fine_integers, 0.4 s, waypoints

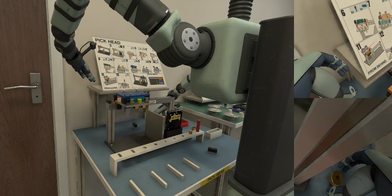R 547 -55 23, -6 0 -100, 17 99 -1, 41, tips 12 12 105, 19 66 106, 5 67 105, -9 34 56. L 477 375 312, -1 -57 -82, -100 0 1, 30, tips 12 -18 104, 20 -61 105, 6 -61 105, -9 -34 55. Base. Camera -318 519 401, 86 -47 -21, -47 -88 5
54671,-5451,2332,-2604,-30674,90,4143,1229,1246,10474,1948,6619,10558,504,6679,10506,-861,3391,5567,47688,37480,31239,18722,-18655,5823,3040,1230,-1783,10396,2048,-6081,10532,563,-6085,10521,-879,-3391,5486,0,0,0

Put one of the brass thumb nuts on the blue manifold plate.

54709,-5369,1648,-2605,-30694,83,4169,1233,1223,10475,1946,6638,10559,501,6637,10524,-782,3347,5522,47700,37495,31226,18721,-18655,5825,3055,1236,-1762,10397,2046,-6087,10530,561,-6090,10517,-880,-3378,5461,10,-3,-1
